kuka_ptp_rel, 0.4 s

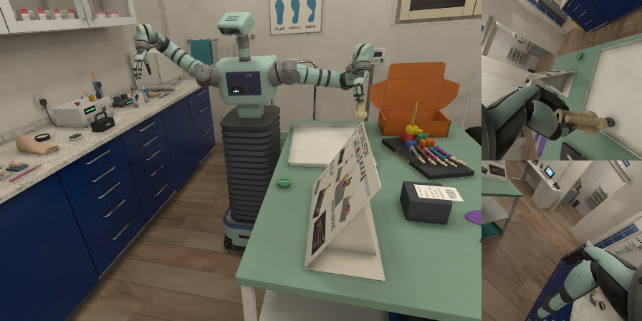R joints 48 129 -19 111 141 -78 42, 392 -400 396, 0 0 -100, 100 0 0, 81, tips 13 -10 103, 18 89 104, 3 90 105. L joints -23 71 63 108 120 -104 4, 318 576 250, 9 25 -97, -94 34 0, 20, tips 13 -24 104, 19 -55 105, 2 -56 105. Torso joints 246. Base. Camera 1639 436 600, -86 -27 -44, -27 96 -8

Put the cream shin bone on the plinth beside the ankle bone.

L: PTP_REL {A1 -4.20, A2 2.91, A3 5.16, A4 -5.48, A5 -5.55, A6 -1.49, A7 9.59}
L: GRIP(4.9)
L: SET_thumb({thumb_x 1.7, thumb_y 0.5, thumb_z 1.0})
L: SET_index({index_x -0.9, index_y 0.7, index_z -0.8})
